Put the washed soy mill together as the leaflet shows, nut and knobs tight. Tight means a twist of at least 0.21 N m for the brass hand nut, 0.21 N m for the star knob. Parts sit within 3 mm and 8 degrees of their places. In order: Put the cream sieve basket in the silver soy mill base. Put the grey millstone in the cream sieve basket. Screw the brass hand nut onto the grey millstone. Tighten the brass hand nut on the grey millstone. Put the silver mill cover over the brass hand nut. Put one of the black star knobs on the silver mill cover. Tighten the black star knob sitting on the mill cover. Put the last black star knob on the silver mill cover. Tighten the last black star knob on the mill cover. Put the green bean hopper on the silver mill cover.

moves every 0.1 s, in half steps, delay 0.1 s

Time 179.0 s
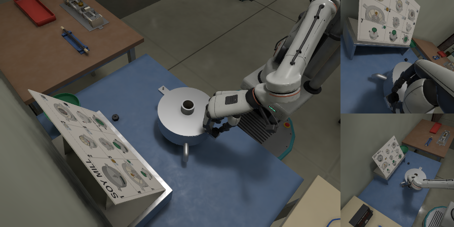C556 R553682351500600500402500519009t514544677i529587678m510563598r486558588l469558579e638589435

Rt512516495
Rt503499499i497501499
Rt501496500i499505500
Rt499495500i500505500
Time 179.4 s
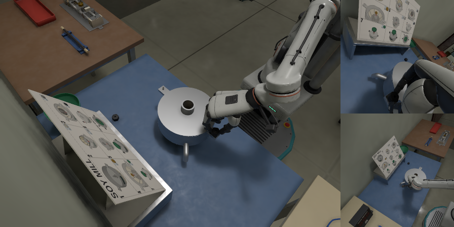C556 R553682351500600500402500519013t521542677i522590678m510563599r486558588l469558579e638589435

Rt495497500i506503500
Rt487502500i512498500
Rt482507500i517493500
Rt484510500i514491500
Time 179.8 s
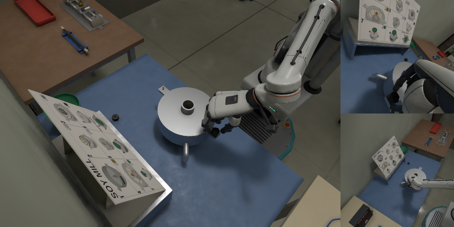C556 R553682351500600500402500519015t508541677i534591678m510563599r486558588l469558579e638589434

Rt494511499i506490499
Rt505513499i498488498
Rt512515498i493485496
Rt514509500i493488497
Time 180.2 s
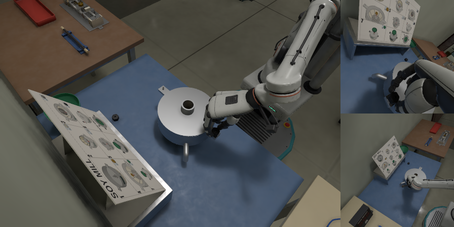C556 R553682351500600500402500519000t504552676i540581678m510563599r486558588l469558579e638589434

Rt513508499i493489496
Rt513508499i493489496
Rt514509497i493489495
Rt514510497i492489495
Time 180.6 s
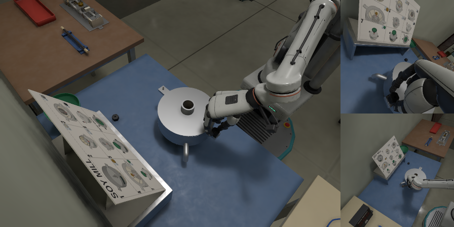C556 R553681351499600500402500519003t507549677i537583679m510563599r486558588l469558579e638589435

Rt515511496i492488494
Rt515513496i492487495
Rt514515495i494486495
Rt513516495i496485495
